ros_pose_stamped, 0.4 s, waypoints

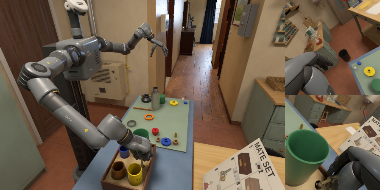R 513 -545 122, -2 5 -100, 99 14 -1, 15, tips 15 27 124, 24 58 125, 6 59 124, -13 40 60. L 567 215 376, 0 0 -100, -100 0 0, 96, tips 17 13 122, 29 -106 123, 6 -107 125, -18 -107 121. Base. Camera 589 -1010 663, -12 88 -46, 99 11 -4
right_pose: {position: {x: 0.5133, y: -0.5448, z: 0.1221}, orientation: {x: -0.655, y: -0.755, z: -0.014, w: 0.024}}
right_gripper: {position: 0.0147}
right_thumb: {thumb_x: 0.0155, thumb_y: 0.0272, thumb_z: 0.1235}
right_index: {index_x: 0.0245, index_y: 0.0582, index_z: 0.1248}
right_middle: {middle_x: 0.0056, middle_y: 0.0586, middle_z: 0.1244}
right_ring: {ring_x: -0.0132, ring_y: 0.0400, ring_z: 0.0602}
left_pose: {position: {x: 0.5672, y: 0.2155, z: 0.3759}, orientation: {x: 0.707, y: -0.707, z: 0.000, w: 0.001}}
left_gripper: {position: 0.0960}
left_thumb: {thumb_x: 0.0169, thumb_y: 0.0127, thumb_z: 0.1220}
left_index: {index_x: 0.0291, index_y: -0.1060, index_z: 0.1235}
left_middle: {middle_x: 0.0056, middle_y: -0.1069, middle_z: 0.1246}
left_ring: {ring_x: -0.0180, ring_y: -0.1070, ring_z: 0.1210}
base: {forward: 0.0000, left: 0.0000, turn_left: 0.000}

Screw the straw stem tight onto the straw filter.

right_pose: {position: {x: 0.5114, y: -0.5451, z: 0.1237}, orientation: {x: -0.392, y: -0.920, z: -0.019, w: 0.017}}
right_gripper: {position: 0.0257}
right_thumb: {thumb_x: 0.0160, thumb_y: 0.0239, thumb_z: 0.1235}
right_index: {index_x: 0.0253, index_y: 0.0673, index_z: 0.1248}
right_middle: {middle_x: 0.0056, middle_y: 0.0683, middle_z: 0.1244}
right_ring: {ring_x: -0.0132, ring_y: 0.0399, ring_z: 0.0659}
left_pose: {position: {x: 0.5668, y: 0.2149, z: 0.3763}, orientation: {x: 0.707, y: -0.707, z: 0.000, w: 0.000}}
